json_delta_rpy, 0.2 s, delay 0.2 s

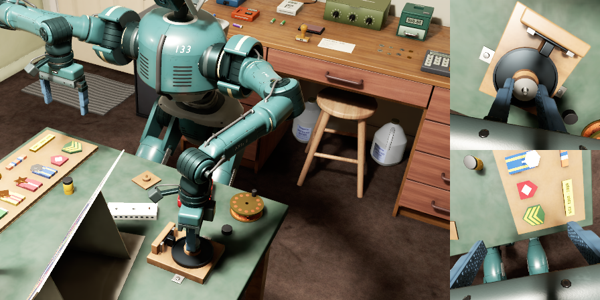R 390 -147 961, 0 0 -100, 0 -100 0, 110. L 571 338 842, 1 -1 -100, -96 -28 -1, 30. Base. Camera 1350 741 1707, -75 -33 -57, -43 90 5

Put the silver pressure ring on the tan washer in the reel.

{"left": {"position": {"x": 0.2, "y": -0.1, "z": -5.3}, "grip": 0.20}}
